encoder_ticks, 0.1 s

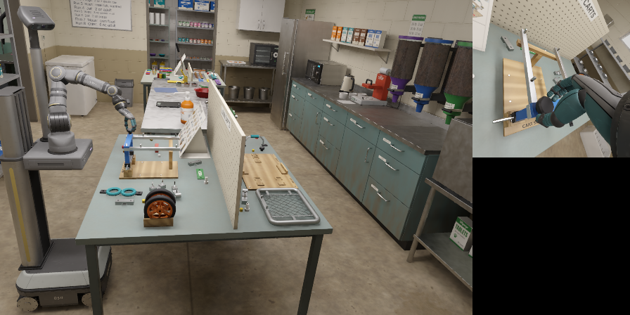R joints 73 -38 67 125 14 43 37, 418 -8 214, -1 1 -100, 68 -73 -1, 39, tips 13 13 105, 18 65 105, 3 64 105. Torso joints 582. Base. Camera 633 -1857 831, 19 90 -38, 98 -18 8
2874,1617,2812,3475,2210,2540,2470,39,13,13,105,18,65,105,3,64,105,582,0,0,2048

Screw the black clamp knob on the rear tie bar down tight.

2569,1788,2499,3556,2262,2383,1994,39,13,13,105,18,64,105,3,65,105,582,0,0,2048
